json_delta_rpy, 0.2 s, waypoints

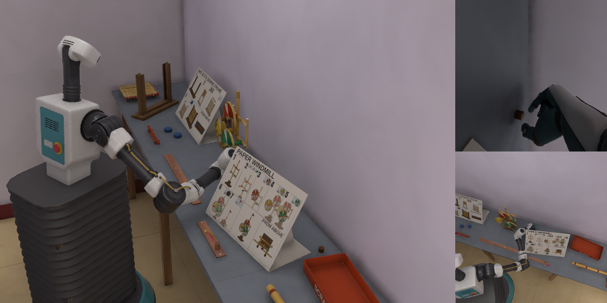R 441 -655 814, -22 -73 -64, 96 -29 0, 13, tips 15 27 124, 16 67 124, 7 44 73, -10 40 65, -21 39 59. Base. Camera -1038 -1530 1917, 71 52 -47, 60 -80 1

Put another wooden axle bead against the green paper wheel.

{"arm": {"position": {"x": 0.0, "y": 0.0, "z": -18.0}, "rotation": {"roll": -0.1, "pitch": 0.0, "yaw": -0.2}, "grip": 0.10, "thumb": {"thumb_x": -0.4, "thumb_y": 0.1, "thumb_z": 0.2}, "index": {"index_x": 0.0, "index_y": -0.8, "index_z": -0.2}, "ring": {"ring_x": -0.1, "ring_y": 0.1, "ring_z": 0.0}, "little": {"little_x": 0.6, "little_y": 0.3, "little_z": -0.1}}, "base": {"forward": -0.1, "left": -0.1, "turn_left": 0.0}}
